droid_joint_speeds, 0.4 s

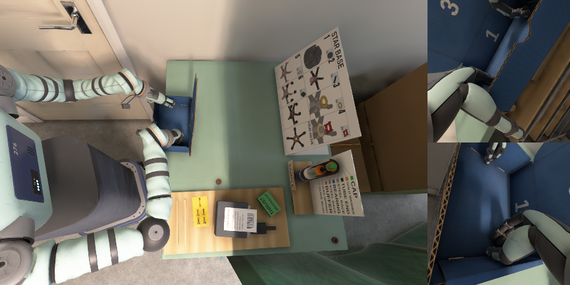R joints 74 25 -75 92 72 -90 80, 481 24 19, -12 -23 -97, 85 47 -22, 15, tips 13 25 104, 18 52 106, 3 53 105. L joints 19 22 -10 116 52 -102 24, 477 212 20, 6 17 -98, -88 48 3, 81, tips 13 10 103, 18 -87 105, 4 -90 105. Torso joints 225. Base. Camera 493 -245 930, 15 24 -96, 94 -33 7

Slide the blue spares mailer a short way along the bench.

[0.02, 0.01, 0.08, -0.31, 0.03, 0.24, -0.48, 0.59, 0.001, 0.003, 0.001, 0.000, 0.000, 0.000, 0.000, 0.000, 0.000, 0.21, -0.08, -0.04, -0.27, -0.10, 0.03, 0.06, 0.00, 0.000, 0.000, 0.000, 0.000, 0.000, 0.000, -0.001, 0.003, -0.002, 0.000, 0.000, 0.000, 0.000]
